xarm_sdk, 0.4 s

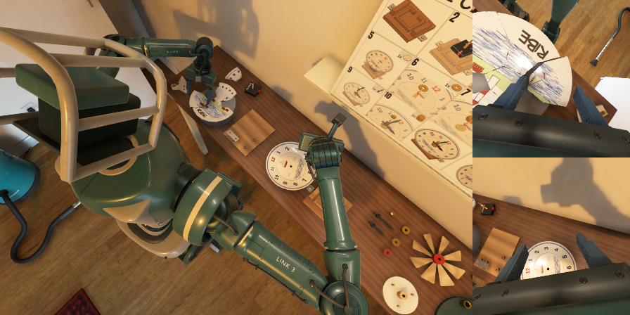R 413 -346 205, 61 17 -77, 27 -96 0, 83. L 420 160 60, -40 7 -91, -20 97 16, 80. Base. Camera 15 -349 906, 28 25 -93, 54 -84 -6
right.set_servo_cartesian([412.6, -345.8, 204.6, 179.8, -39.5, 15.5])
right.set_gripper_position(640)
left.set_servo_cartesian([420.1, 160.4, 60.4, 170.0, -21.8, -164.6])
left.set_gripper_position(619)
base.move(0.0, 0.0, 0.0)

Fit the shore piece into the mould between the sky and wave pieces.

right.set_servo_cartesian([412.8, -346.0, 204.4, 179.8, -39.5, 15.5])
left.set_servo_cartesian([415.2, 157.8, 59.9, 170.5, -22.2, -159.2])
base.move(-0.1, 0.1, 0.0)
